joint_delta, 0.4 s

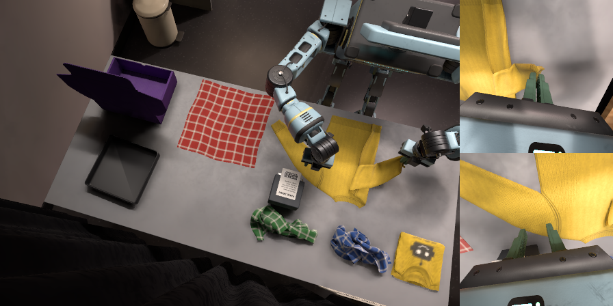R joints 130 28 -90 78 -85 93 -131, 609 -165 870, 0 0 -100, -2 100 0, 40. L joints 129 37 -80 103 97 -102 54, 506 165 912, -1 0 -100, 23 97 0, 5. Torso joints 292. Base. Camera 1022 -335 2142, -28 -12 -95, -29 96 -4

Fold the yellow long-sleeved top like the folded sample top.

R502500495501503496500500 L535454491523538503422501 T501
